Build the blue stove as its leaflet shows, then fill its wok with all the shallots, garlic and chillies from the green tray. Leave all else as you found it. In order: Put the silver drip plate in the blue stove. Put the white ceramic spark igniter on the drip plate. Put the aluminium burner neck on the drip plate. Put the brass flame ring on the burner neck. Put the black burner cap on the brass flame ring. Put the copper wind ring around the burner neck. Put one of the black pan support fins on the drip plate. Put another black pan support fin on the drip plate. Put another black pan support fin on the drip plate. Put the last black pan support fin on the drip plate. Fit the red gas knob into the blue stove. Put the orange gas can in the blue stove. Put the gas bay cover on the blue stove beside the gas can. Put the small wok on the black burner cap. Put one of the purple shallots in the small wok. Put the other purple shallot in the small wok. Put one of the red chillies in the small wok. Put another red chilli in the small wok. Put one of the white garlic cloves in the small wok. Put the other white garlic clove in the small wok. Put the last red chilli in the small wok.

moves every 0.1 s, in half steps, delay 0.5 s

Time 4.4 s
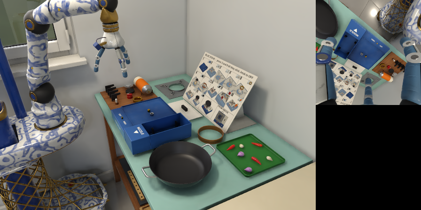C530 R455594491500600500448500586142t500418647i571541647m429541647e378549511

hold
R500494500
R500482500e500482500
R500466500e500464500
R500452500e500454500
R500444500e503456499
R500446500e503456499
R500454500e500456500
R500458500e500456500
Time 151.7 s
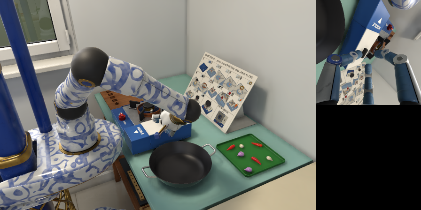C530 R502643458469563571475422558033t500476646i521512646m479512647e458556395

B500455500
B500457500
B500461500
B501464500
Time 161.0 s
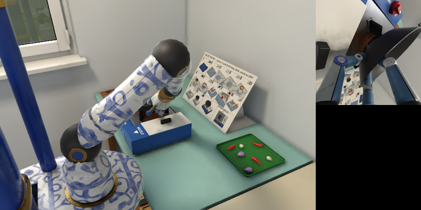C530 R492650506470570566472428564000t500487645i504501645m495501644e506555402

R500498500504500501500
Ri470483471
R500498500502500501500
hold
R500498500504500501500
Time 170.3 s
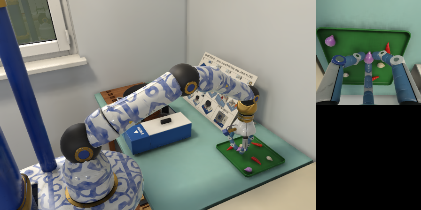C530 R579674457500600500508500600018t500484646i515509646m485509646e514576419

R404428568
R395444576
R392462579
R390480580
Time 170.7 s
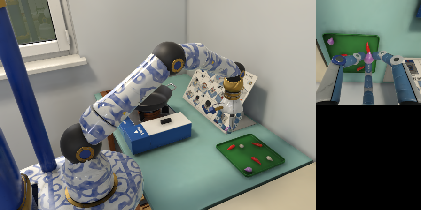C530 R565653466501600501508499600018t500484646i515509646m485509646e503560421

R387490582499498502500
R387496582
R387500582499500502500
R387500582
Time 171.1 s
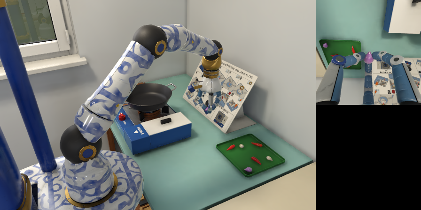C530 R546637481501600501508499600018t500484646i515509646m485509646e491550425

R388502580
R395516576
R407536567
R443558544
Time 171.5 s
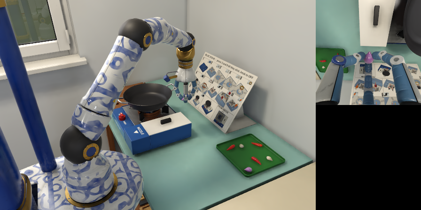C530 R523634498501600500508500600018t500484646i515509646m485509646e482547432

R478572516i492494496m508496496
R498568499
R501550498
R501526498
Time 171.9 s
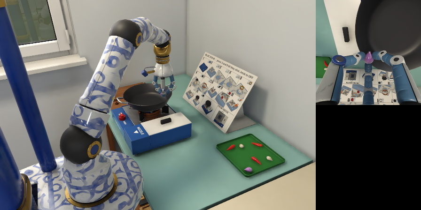C530 R500636515500600500508500600018t500484646i515509646m485509646e474550442

hold
hold
hold
R503498503t500505498i494496497m506497497
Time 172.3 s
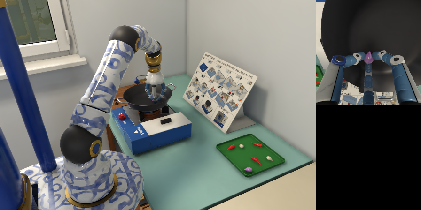C530 R492649521500600499508501600018t500484646i515509646m485509646e472556448

R505496504t500502499i498499499m502499499
R504496501500502500500t500499500i501500500m499500500
R502492501t500499500i501501500m499501500
R500470500t500498500i501501500m499501500
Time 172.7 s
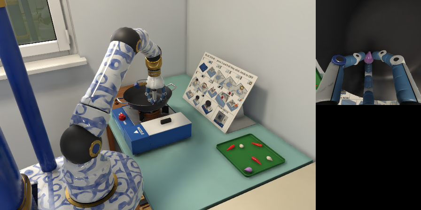C530 R492653521500600500508500600018t500484646i515509646m485509646e473557449

R503442497t500500499i499500500m501500500
R519420481498500499500t500497500i502501500m498501500
R541416461496502501500t500493500i506503500m494503500
R572444434493504502500t500493500
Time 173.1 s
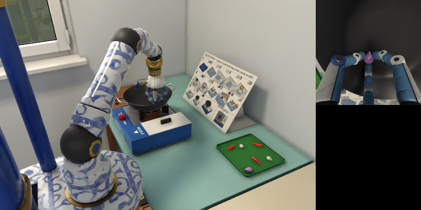C530 R493652521500600500509500600021t500482646i517510646m484509646e473557449

R597478411491504501500t500495500m495503500
R608498402490504503500
R609500400490504503500t500499501
R609500400491504501500m499500501
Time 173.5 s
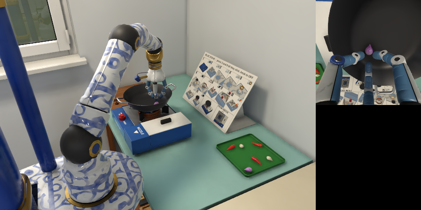C530 R494642520500600500509500600023t500481646i517510646m484510646e472553446

R609500400491504501500
R609502400489504501500
R609504400489504501500
R605516403489504501500
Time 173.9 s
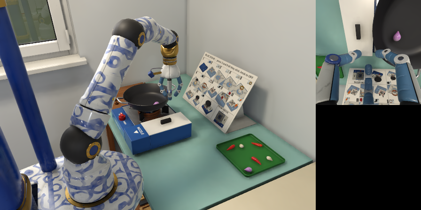C530 R512634503499600495511505599036t500474646i523513646m478513646e478548436

R604530403491506501500
R600548408492506499500
R596562413490504499500
R589578419490504499500
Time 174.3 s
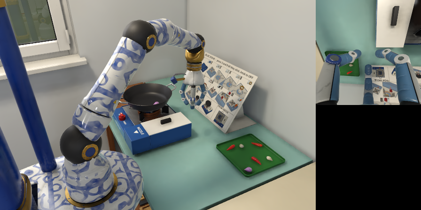C530 R535635481497599489514512598038t500473647i523513646m477513647e487549428

R584592423492504499500
R577594429492504499500
R571590436492504499500
R555570451494502498500
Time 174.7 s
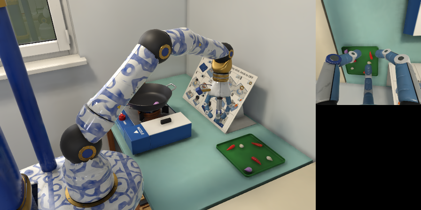C530 R556641460495598483518518597038t500473647i523513646m477513647e498555424

R534548469497500497500
R516522484499500497500
R506508496
hold
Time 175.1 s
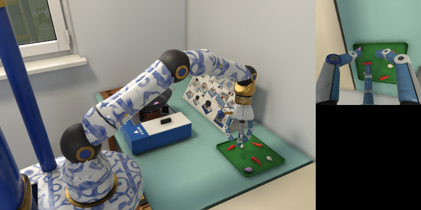C530 R574658444493597476520525595038t500473647i523513646m477513647e510571422

hold
R499516497
R498534493498500499500
R497540490
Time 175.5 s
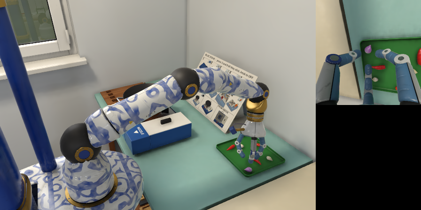C530 R582669436493596473521527594038t500473647i523513646m477513647e516582420

R496536492t500503500i498499501m503498500
R496530492t500506500i496498501m505497500
R498524493i496498500m505497500
R499514496t500506500i495497500m505497500
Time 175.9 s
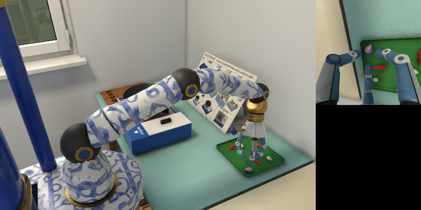C530 R582670435494596474521527594038t500473647i523513646m477513647e516582420

R499506497t500505500i495497500m505497500
Rt500505500i495497500m505497500
Rt500506500i495497500m505497500
Rt500501500i495497500m501500500
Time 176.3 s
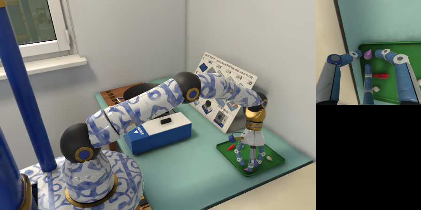C530 R582678434494596473521528594033t500476647i522512647m479512647e517585421

Rt500503498i497498498m503498498
Rt500506497i493496496m508496496
Rt500509496i490495494m512493494
Rt500508497i492496496m510495496
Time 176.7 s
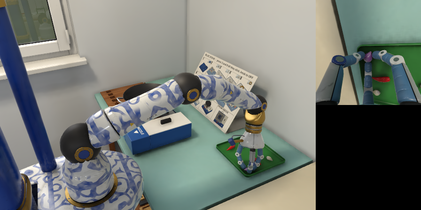C530 R581680433494596473521528594019t500483647i516509647m485508647e518586420

hold
hold
R500502500t500508496i491495495m510493494
hold
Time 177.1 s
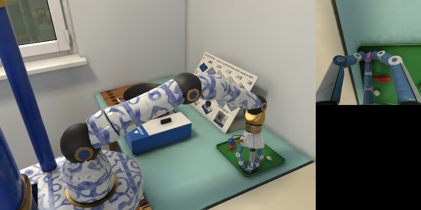C530 R581680433494596473521528594017t500484647i514508647m486508647e517586420

hold
Rm509494495
hold
R500500500503500499500
R499500504507500498500
R499498508514500496500
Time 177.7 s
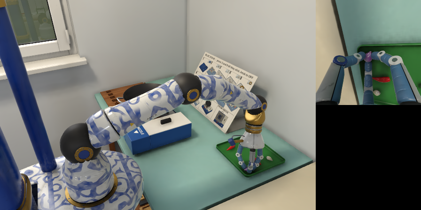C530 R581680433494596473521528594015t500484647i513508646m487508647e518586420

R500498513521500495500
R497500514525500494500
R499500516527500495500
R499500516525500496500
R499500510518500498500
R498500506511500498500t500504498i496498498m505496498
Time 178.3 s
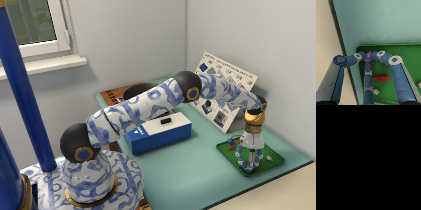C530 R581680434495597477522523595015t500484647i513507646m487508647e517583419

Rt500499500i499500500m501500500
Ri501500500m499500500
Rt500499500i501501500m499501500
R500502500t500498500i502501500m498501500
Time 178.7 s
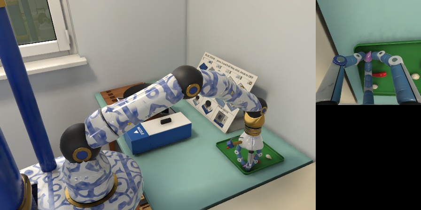C530 R581680438500600495522505597015t500484646i513507646m486508647e517577413

Rt500497500i503502500m498502500
Rt500493500i506503500m494504500
Rt500495500i505503500
Rm496502500
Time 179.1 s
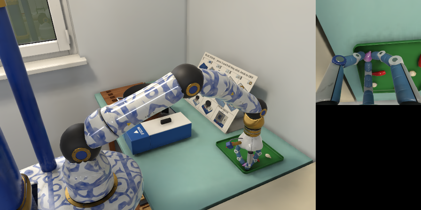C530 R581680439501600500522500597018t500482647i514508647m485508647e517575410

hold
hold
hold
R500502500
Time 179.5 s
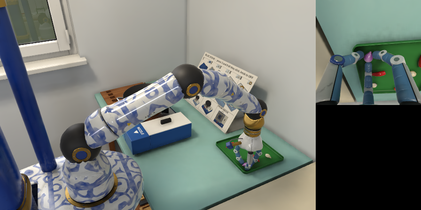C530 R581680439501600500522500597025t500479647i517510646m483510647e517575410

R500508500
R500510500
R500508500
Rt500503500i498499500m503499500
R500508500t500505500i496498500m505497500
Rt500505500
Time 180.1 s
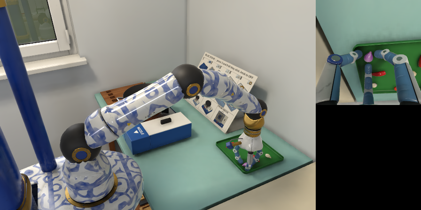C530 R581680439501600500522500597032t500476647i521512647m479512647e517575410

R498510499t500505500i496498500m504497500
Rt500505500i496498500m504497500
Rt500505500m504498500
Rt500503500i496498500m502499500
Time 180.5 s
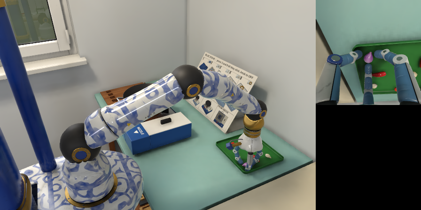C530 R581681439501600500522500597032t500476647i521512646m479512647e517576411

Rt500503498i497498498m504498498
R499510502t500505497i493496496m508495496
Rt500507496i491495495m510494495
Rt500507497m509495496
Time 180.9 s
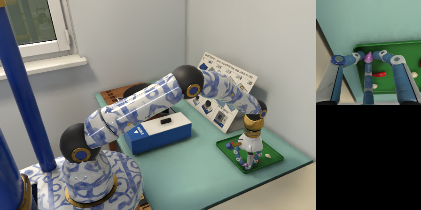C530 R581681438501600500522500597020t500482647i516509646m485509647e517576411

hold
hold
hold
hold
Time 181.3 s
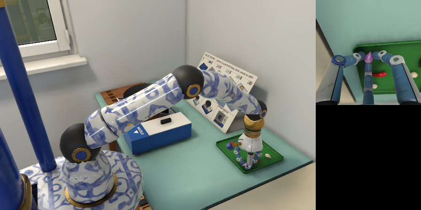C530 R581681438501600500522500597018t500483646i515509646m486508646e517576411

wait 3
R497484501
R492458506
R474430521
R452414536
R437402548499500502500
R429394554
R425390557
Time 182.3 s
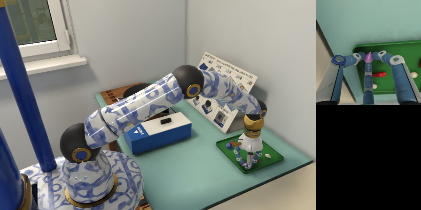C530 R581680439501600500522500597017t500483646i515509646m486508646e517575411

R421394557
R415402564
R408412570
R402428576
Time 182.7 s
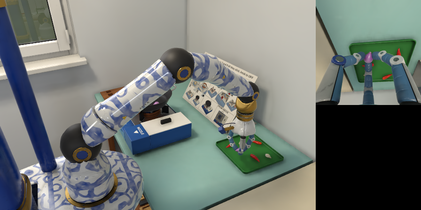C530 R573663445501600500523500597017t500483646i515509646m486508646e509562412

R394444580
R388462584
R386478585
R386494585
